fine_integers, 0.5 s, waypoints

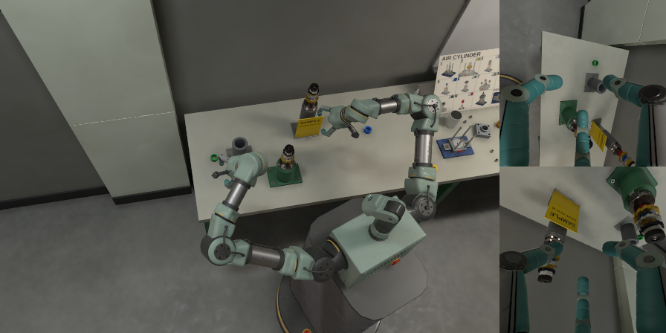R 509 -129 1159, 49 9 -87, 18 96 20, 60, tips 0 -38 147, 33 19 147, -33 19 146. L 476 324 1209, 47 11 -87, 81 34 48, 60, tips 0 38 147, 33 -19 147, -33 -19 147. Base. Camera -209 660 2692, 40 -24 -88, -49 -87 2
50927,-12884,115902,3019,26217,2050,5963,0,-3778,14659,3273,1857,14657,-3270,1942,14650,47563,32444,120940,15474,22768,5281,5993,0,3805,14670,3264,-1934,14672,-3264,-1929,14650,0,0,0

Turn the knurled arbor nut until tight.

50943,-13123,115975,3010,26219,2013,5991,0,-3855,14675,3297,1882,14663,-3219,1937,14641,47606,32438,120893,15473,22768,5271,6097,0,3890,14675,3320,-1974,14680,-3241,-1927,14651,12,7,-2
